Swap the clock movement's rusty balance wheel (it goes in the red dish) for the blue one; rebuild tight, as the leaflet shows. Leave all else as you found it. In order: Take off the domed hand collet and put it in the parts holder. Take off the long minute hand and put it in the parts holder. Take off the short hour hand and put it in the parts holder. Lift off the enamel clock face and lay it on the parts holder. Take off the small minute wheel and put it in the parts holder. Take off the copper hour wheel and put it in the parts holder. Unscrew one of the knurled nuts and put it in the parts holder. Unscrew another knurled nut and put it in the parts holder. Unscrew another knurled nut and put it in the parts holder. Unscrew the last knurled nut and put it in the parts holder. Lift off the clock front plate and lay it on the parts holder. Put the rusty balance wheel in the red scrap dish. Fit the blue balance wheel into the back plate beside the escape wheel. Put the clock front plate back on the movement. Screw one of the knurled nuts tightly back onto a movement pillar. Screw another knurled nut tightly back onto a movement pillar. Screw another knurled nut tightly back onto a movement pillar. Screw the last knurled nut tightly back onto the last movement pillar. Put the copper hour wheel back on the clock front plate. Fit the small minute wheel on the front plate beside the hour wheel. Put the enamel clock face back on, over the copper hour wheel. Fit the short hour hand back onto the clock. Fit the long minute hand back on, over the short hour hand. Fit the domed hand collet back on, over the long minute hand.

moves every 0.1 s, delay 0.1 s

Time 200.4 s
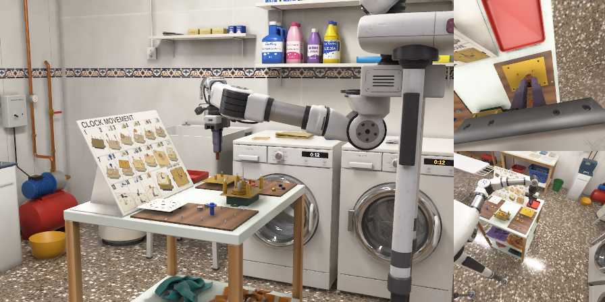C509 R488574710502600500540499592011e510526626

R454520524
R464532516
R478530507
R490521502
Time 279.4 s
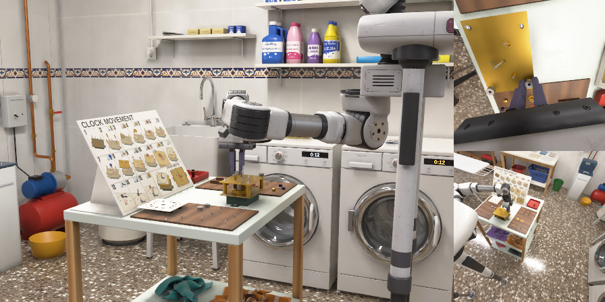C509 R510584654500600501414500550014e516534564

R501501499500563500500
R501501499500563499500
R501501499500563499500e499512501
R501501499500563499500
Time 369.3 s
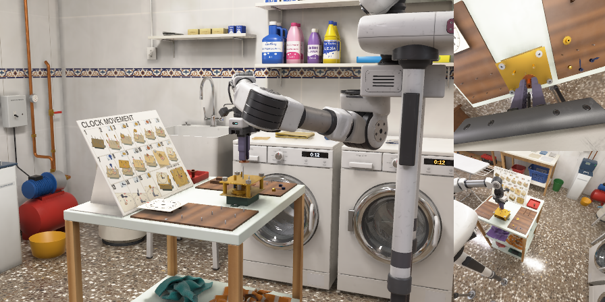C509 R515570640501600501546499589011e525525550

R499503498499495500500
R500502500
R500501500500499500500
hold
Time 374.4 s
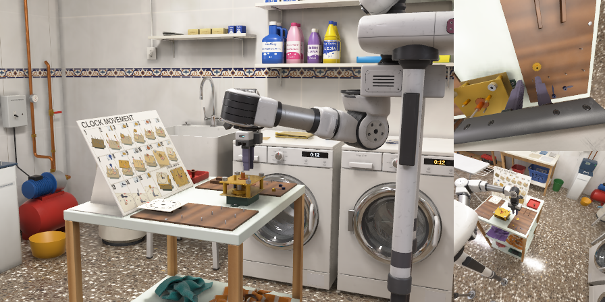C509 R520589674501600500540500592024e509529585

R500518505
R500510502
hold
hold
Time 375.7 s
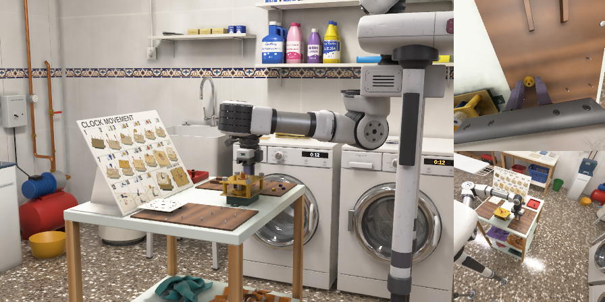C509 R520600676500600500540499592024e508533587

hold
R500500500500499500476
hold
R500500500500500500500
hold
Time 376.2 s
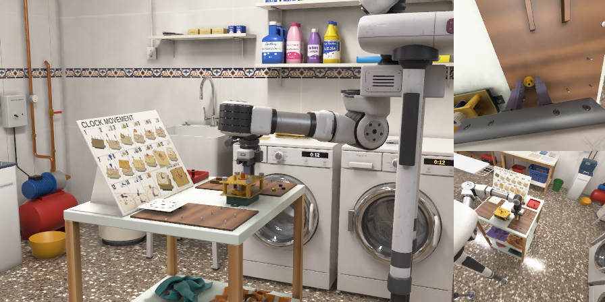C509 R520600676500600500539499592024e508533587

hold
hold
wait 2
R500497500
R500492499
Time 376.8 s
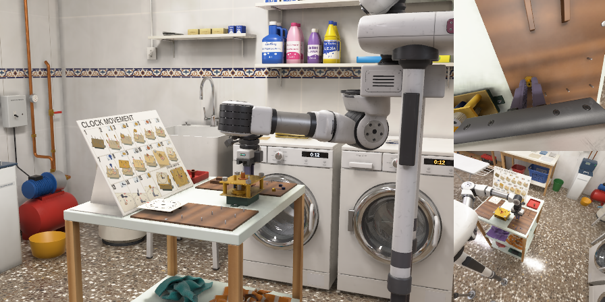C509 R520600676500600500539499592011e508533587

R500483492
R500475483
R499464468
R498456456
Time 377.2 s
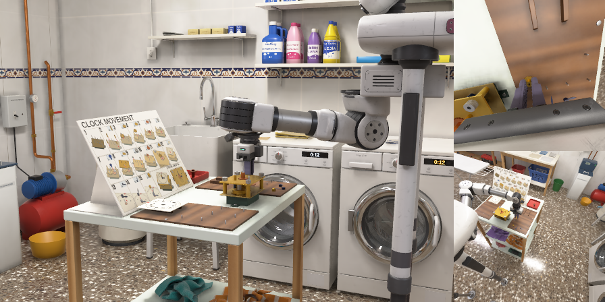C509 R520592671500600501540499592011e510528579

R498453448
R498456446
R498467447
R498481452
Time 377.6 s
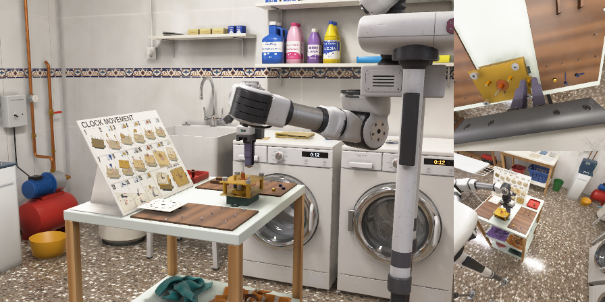C509 R520572648500600501540499592011e521522558

R499500464
R499514477
R499519489
R500517496
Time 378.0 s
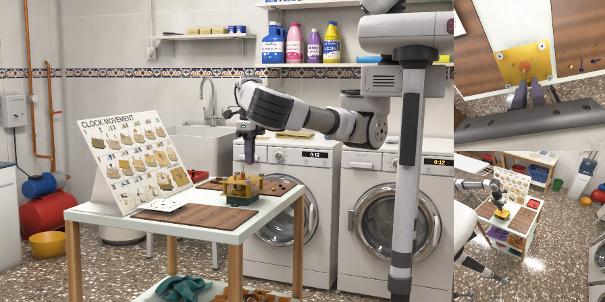C509 R519574637500600500540500592011e528525548

R500512499
R500507500
R500503500
hold
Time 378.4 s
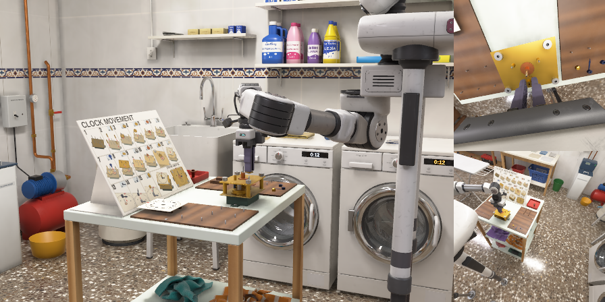C509 R519579637500600500539500592011e527527547

hold
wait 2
R500501500
R500502500
R500504500
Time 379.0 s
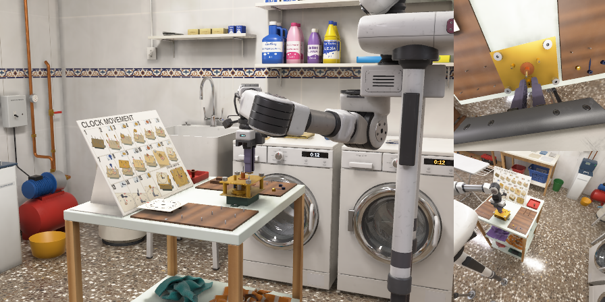C509 R519579637500600500539500592011e527527547

R500505500
R500506500
R500506500
R500507500
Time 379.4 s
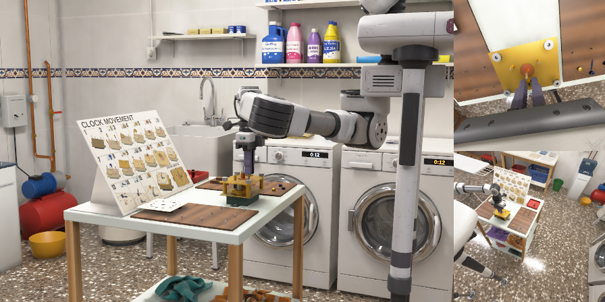C509 R519581637500600500539500592011e527528547

R500506500
R500505500
hold
hold
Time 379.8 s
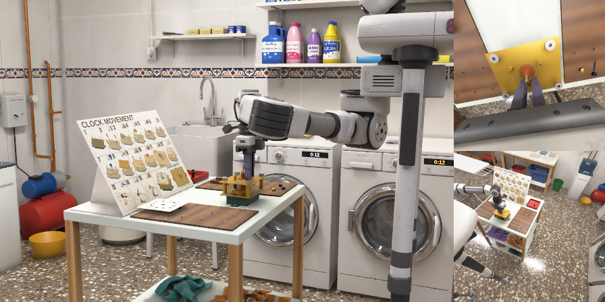C509 R519583637500600500540500592011e527529547

R500500500500500500513
hold
hold
hold
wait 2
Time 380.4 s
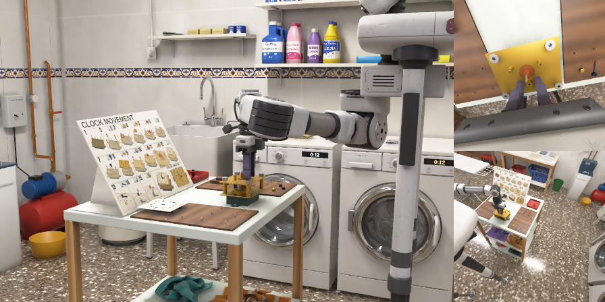C509 R519583637500600500540500592024e527529547

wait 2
R500494500
R500486500
R500475500
R498469499500498499540
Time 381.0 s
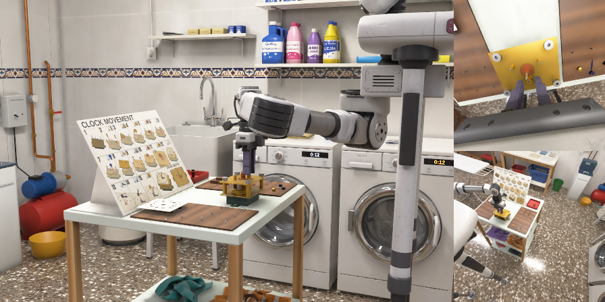C509 R519578637500600500539500592024e528527547

R488477495500491499540
R474490491499483498540
R458498484498472497540
R447500480497463497540
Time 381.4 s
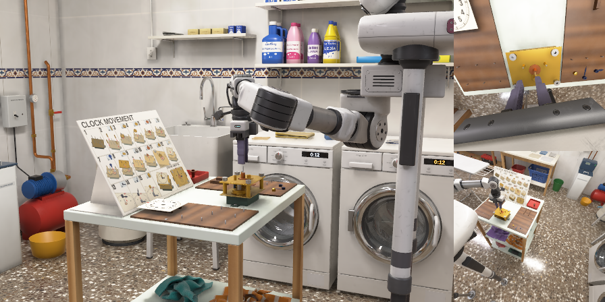C509 R510572633503600499518500598039e529523547

R441500477496459497540
R439500477495458497540
R438500477495457497540
R439501478494457498528
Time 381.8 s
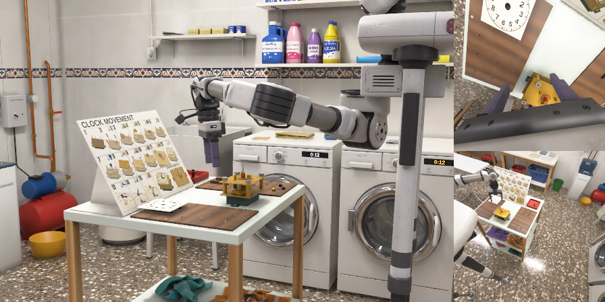C509 R485572624510599497460507591097e527520550

R439505477493458499500
R440513478493459499500
R447529481493464499500
R458543485494472500500
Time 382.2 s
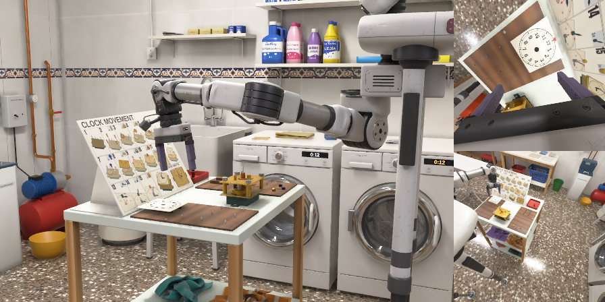C509 R462577615516599495418516554110e520522559

R474545491496483501500
R488537496498492501500
R497524499
R500513500
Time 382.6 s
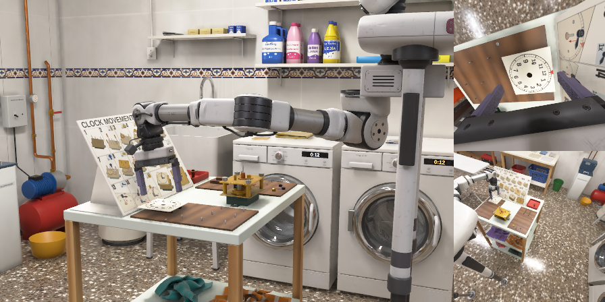C509 R455593612517598494410518539110e517529562

R500505500
hold
hold
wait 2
R501505500
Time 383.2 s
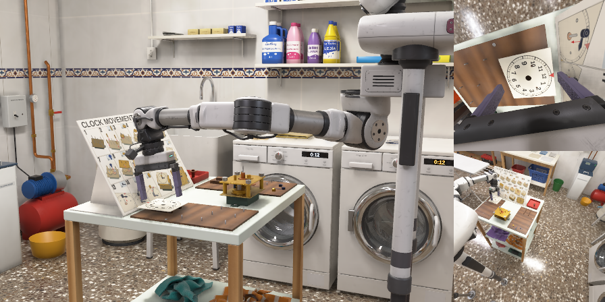C509 R455593612516598494410518540110e517530562

R502510499
R502513499
R501512499
R502510499
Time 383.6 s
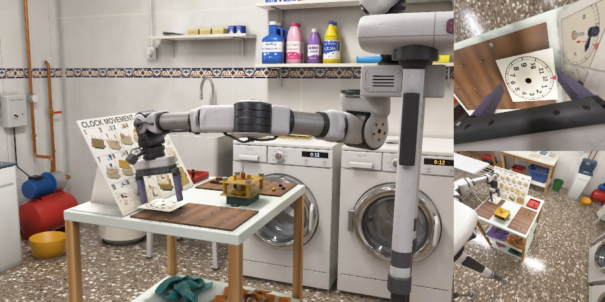C509 R455598612517598494410518540110e517532561

R502507498
R503503498
hold
R502500500
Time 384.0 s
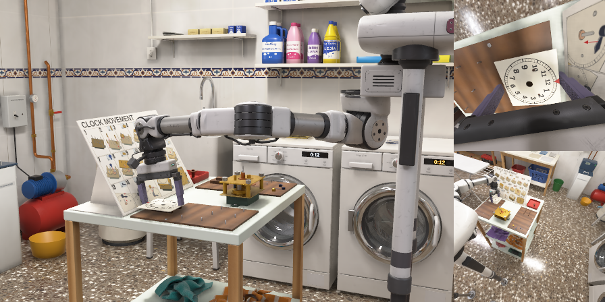C509 R456600611517598494410518540110e518532560

R501500500500500501500
R501501500501500502500
R500502500502500503500
R500502500502500503500
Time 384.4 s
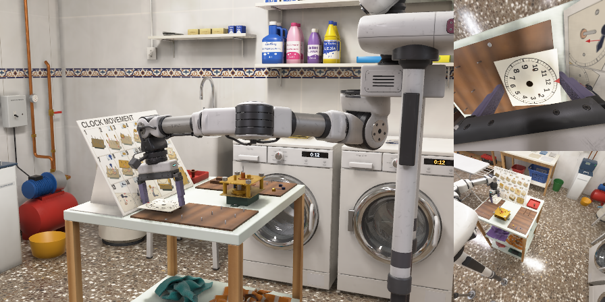C509 R457600611514599495410515540110e519532558

R500502500
R500501500500500501500
R500501500
hold
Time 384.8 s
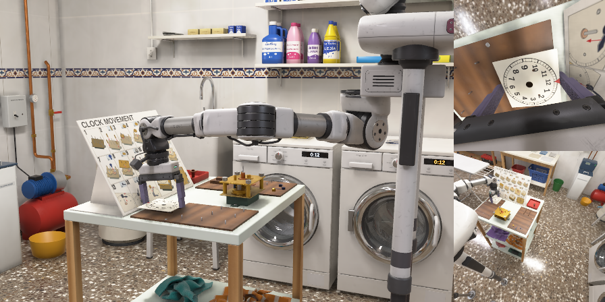C509 R457601611512599496409513540110e519533557

hold
R500500500500500500460
R500500500500500500460
R500500500500500500460
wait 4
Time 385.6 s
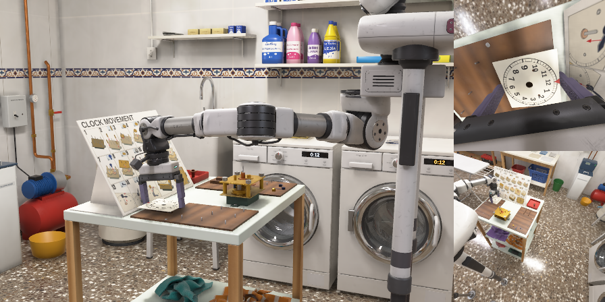C509 R457601611512599496409513540109e519533557

hold
R500495500
R500488500
R501474500
R505462502
R517452508
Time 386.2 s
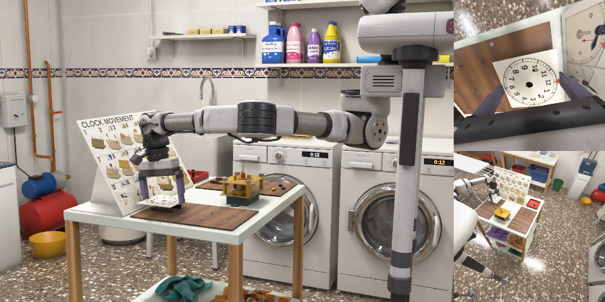C509 R457594611512599496409513540109e520528557

R532450515
R547462522500500501500
R556477527
R560491528
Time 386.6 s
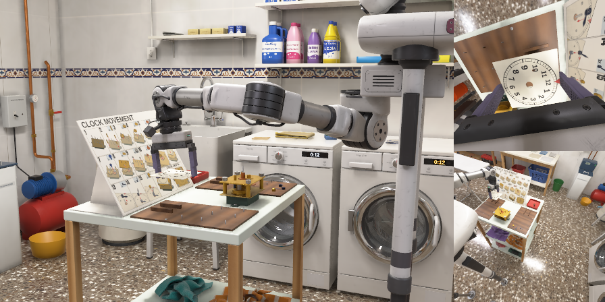C509 R471576618510599495409511540109e526518553

R560497528501499499500
R560500528
R560500529501500500500
R557500528
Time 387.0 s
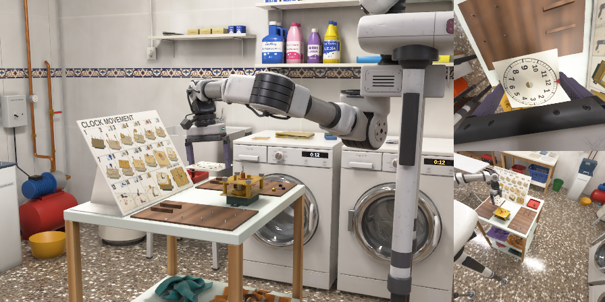C509 R496575630510599496409511539109e529514551

R552500524e498496505
R536500517e495504504
R521501510e494510502
R508501505e495510501
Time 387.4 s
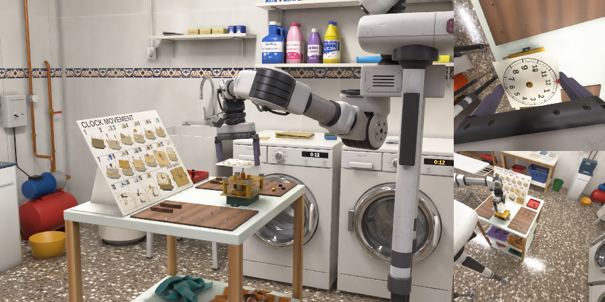C509 R514575638509599496409510540109e527514553

R503503502
R500509500
R500515500
R500514500
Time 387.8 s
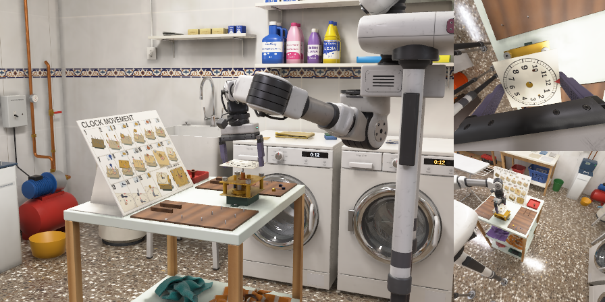C509 R515577639510599496409511540109e526517553

R500509500
hold
hold
hold
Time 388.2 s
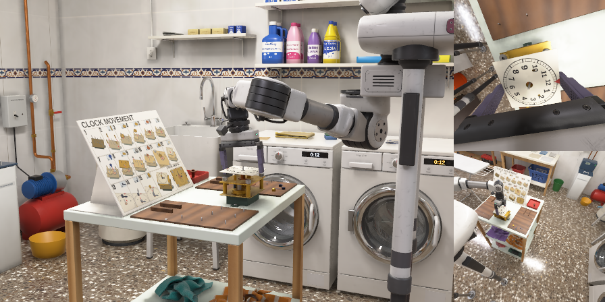C509 R515581639510599496409511540109e526518553

hold
R500500500
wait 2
R500501500
R500502501
R500503501
R500504500
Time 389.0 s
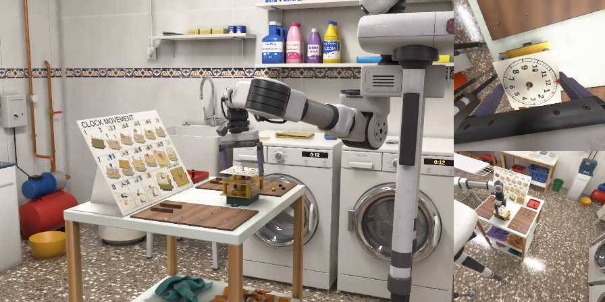C509 R515581639510599496409511540109e526518553

R500504499
R500504499
R500504500
hold
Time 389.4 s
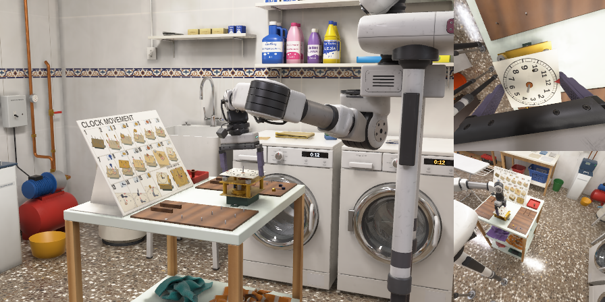C509 R515583639510599496409511540109e525519553

hold
R500501500500500501510
hold
R500501500500500500500
hold
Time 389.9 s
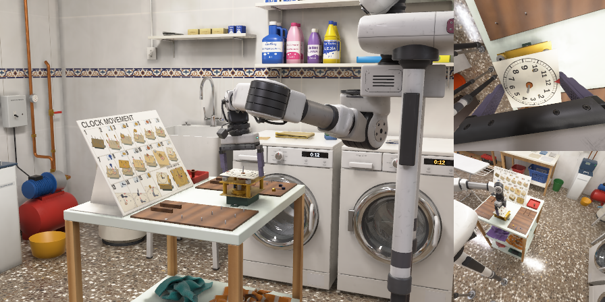C509 R515583639509600496409510540110e526519553

hold
hold
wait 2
R500499500499500499500
R500498500499500497500
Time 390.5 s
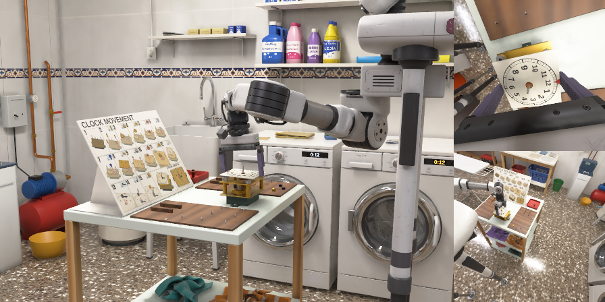C509 R515583639510599496409510540110e525519553

R500497500499500496500
R500497500499500496500
R499497500498500497500
R498496501498500498500
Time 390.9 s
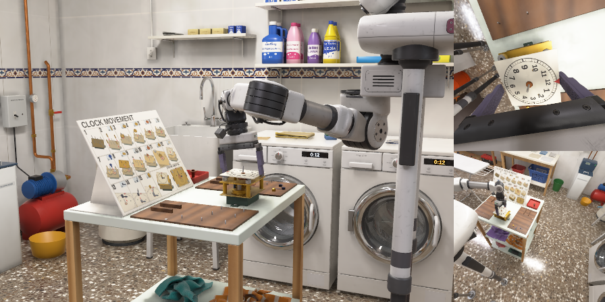C509 R515582639515599494410516540110e524519554

R497491502
R497487502500500499500
R498487501
R499489500
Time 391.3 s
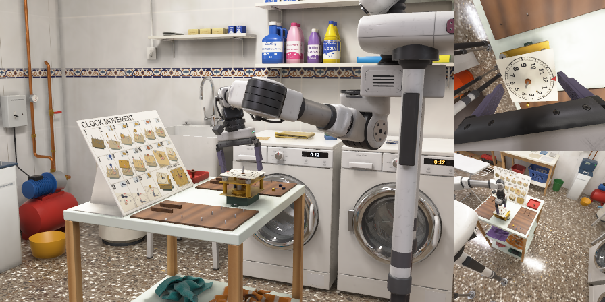C509 R514578639517598493410518539110e524517556

R500490500
R500491500
R501494500
R502497503500500501460
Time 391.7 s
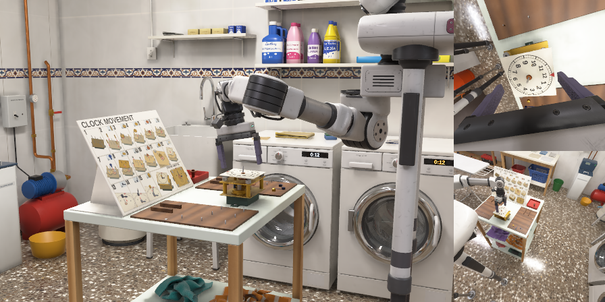C509 R514574639517598493410518539110e524516556

R508500510501500501460
R515500520501500502460
R524500531501500503460
R530500539502500504460
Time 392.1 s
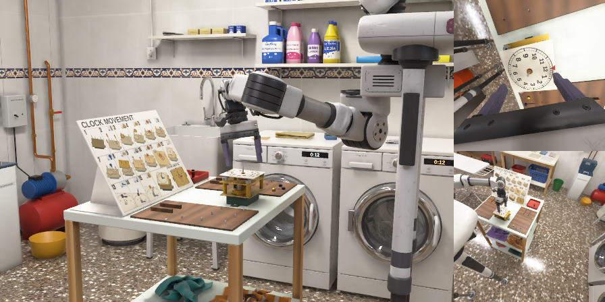C509 R518574645514599494409516539079e522514561

R534503542502500505460
R535507542502499505466e481505540
R535518543502499504500e478515545
R534530543503500504500
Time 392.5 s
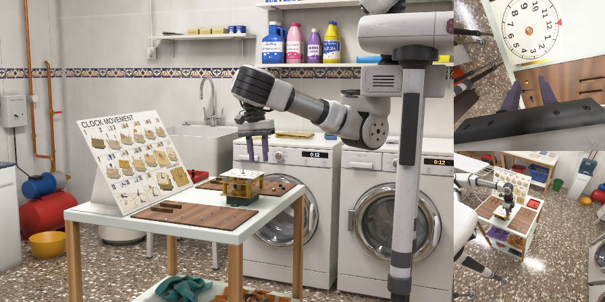C509 R531576662508600496408508539024e514515577

R533540542503500504500
R532542540502500504500
R525536532502500504500
R517525522
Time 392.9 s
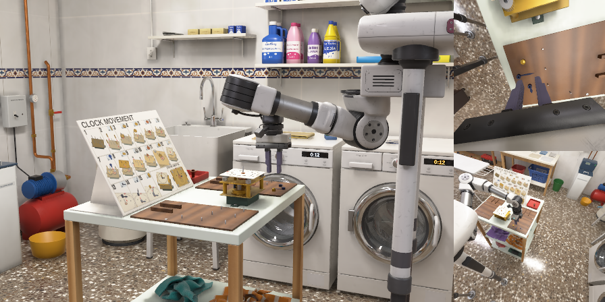C509 R545593680502600499408502539024e509518599

R509514511
R503507505
R500504501
hold
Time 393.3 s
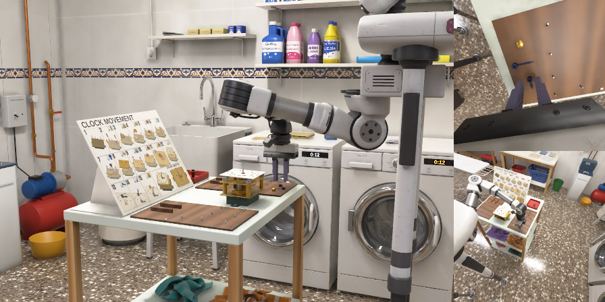C509 R548597683501600500408501539024e509520604

hold
hold
hold
R500504500
R500508500
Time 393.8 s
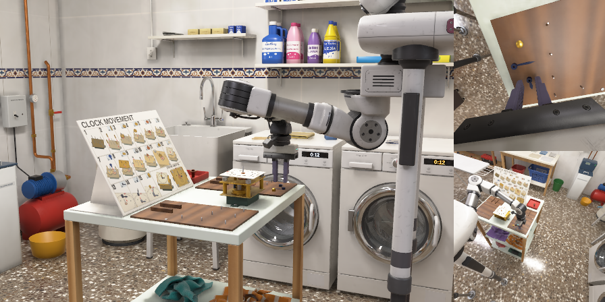C509 R548598683501600500408501539024e508520604

R501509500
R501507500
R500504500501499500500
hold
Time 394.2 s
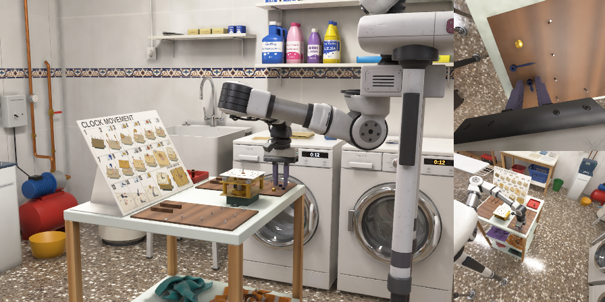C509 R548601683501600500408501539024e508522604

hold
R500500500500500500476
hold
hold
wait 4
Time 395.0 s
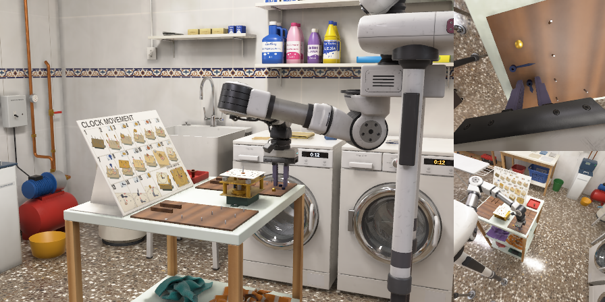C509 R548601683501600501408501538012e508522604

hold
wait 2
R500497500
R500493500
R498485498
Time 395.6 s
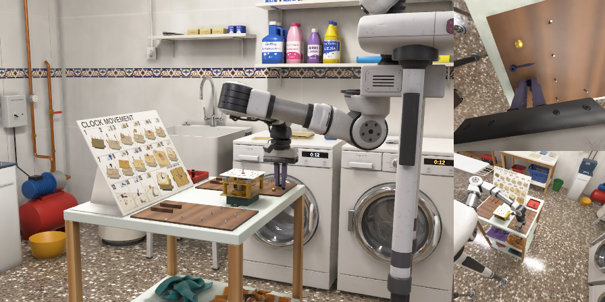C509 R548600683501600501408501538011e508521604

R496476494
R488466484
R480458474
R474455465
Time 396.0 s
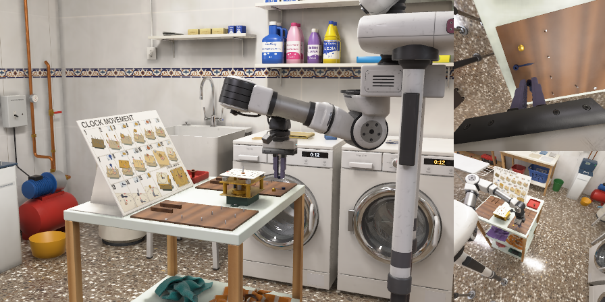C509 R544589679501600501408500539011e511515593

R470457460
R468467458
R467478457
R468490457
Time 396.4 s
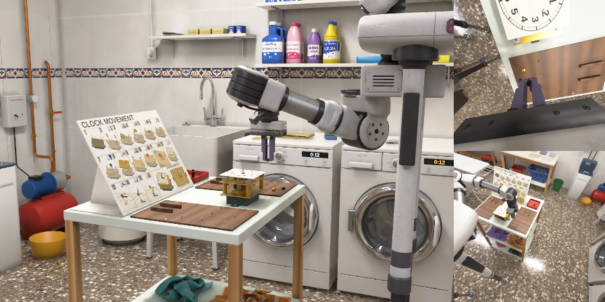C509 R533573663501600501408500539011e518512571

R468497458
R469500460
R471500463
R478501471
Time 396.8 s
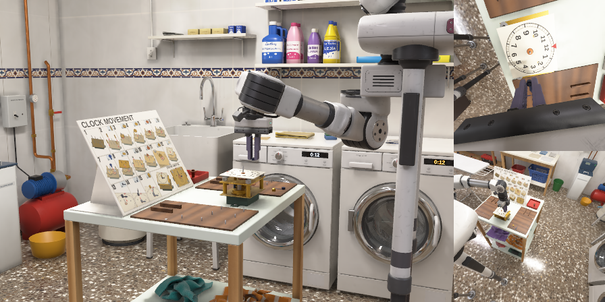C509 R520572646501600501408500539011e526517554

R486501481
R493502491
R497503497
R499503499
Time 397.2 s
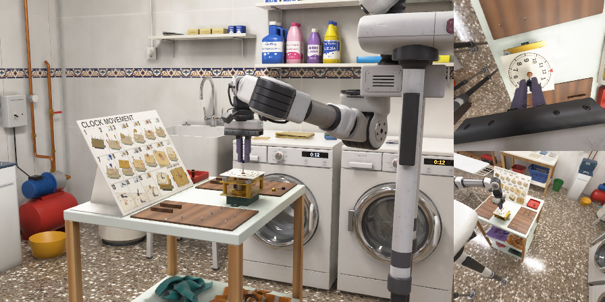C509 R515572639500600501408500539011e528518549

hold
hold
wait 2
R500502501500501500500
R500503501
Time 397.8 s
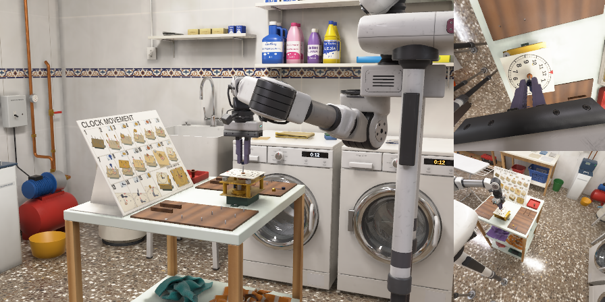C509 R515573639500600501408500539011e528518549

R500504500500501500500
R500504500
R500504500
R500503500
